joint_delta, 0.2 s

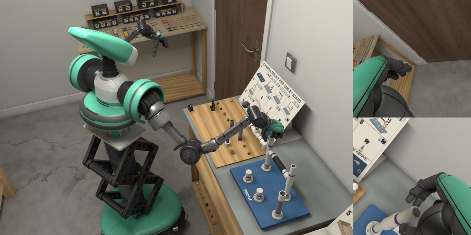R joints 3 47 61 93 43 -95 -15, 312 -695 234, 3 -1 -100, 88 -47 3, 35, tips 15 22 124, 24 72 125, 6 72 125, -10 42 63, -22 40 58. L joints 65 35 -36 109 43 -105 42, 533 157 308, 0 0 -100, -100 0 0, 96, tips 15 12 123, 21 -106 124, 4 -106 125, -12 -107 122, -28 -104 102. Torso joints 284. Base. Camera -707 -1075 1298, 55 51 -66, 63 -77 -7

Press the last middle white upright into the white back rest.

R494488485530492488523499t500500500i500500500m500500500r500500501l501500501 B500500500
